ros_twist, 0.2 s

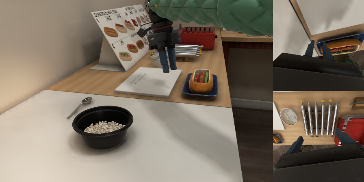R 588 -654 269, 0 0 -100, -17 -99 0, 110. L 735 -108 96, -16 17 -97, -78 -62 2, 28. Camera 898 631 323, -6 -92 -38, -100 8 -3

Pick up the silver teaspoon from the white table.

right_twist: {linear: {x: 0.001, y: 0.000, z: -0.001}, angular: {x: 0.00, y: 0.00, z: 0.00}}
right_gripper: {position: 0.110}
left_twist: {linear: {x: 0.177, y: 0.061, z: -0.008}, angular: {x: 0.18, y: 0.17, z: 1.24}}
left_gripper: {position: 0.028}
